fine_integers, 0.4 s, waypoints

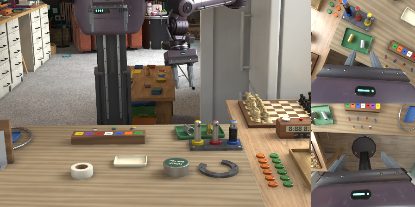R 308 -7 360, 0 0 -100, 0 -100 0, 110. L 460 248 174, 33 8 -94, 24 -97 0, 42. Camera 2217 -13 615, -96 9 -28, 10 100 -2
30774,-701,36008,31394,13,-20,11000,46029,24771,17444,-30352,-3654,-5375,4214

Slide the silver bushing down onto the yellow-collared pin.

30792,-699,35985,31403,13,-11,11000,48668,25449,2205,-30342,-3650,-5331,4214
